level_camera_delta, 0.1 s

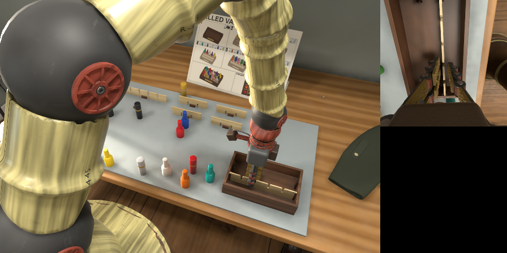R 180 758 508, 0 100 1, -36 1 -93, 16. Base. Camera 820, -1 72 69, 100 1 0

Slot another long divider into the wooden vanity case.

R495465506500500500500 B500500500
